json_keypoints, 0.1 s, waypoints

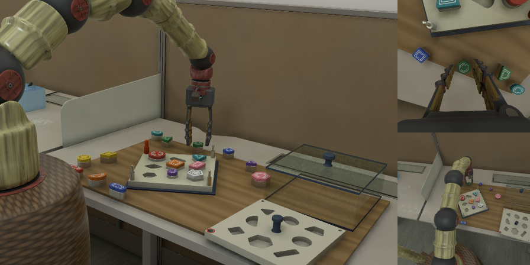R 748 315 54, 0 0 -100, -71 70 0, 48. Base. Camera -144 -891 564, 57 76 -31, 81 -58 4
{"arm": {"points": [748.4, 315.2, 174.1, 772.3, 290.9, 54.0, 723.5, 338.6, 54.1]}, "base": [0.0, 0.0, 0.000]}

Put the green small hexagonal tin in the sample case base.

{"arm": {"points": [748.0, 315.1, 165.2, 765.3, 297.5, 45.2, 730.1, 331.9, 45.2]}, "base": [0.7, -0.9, 0.000]}
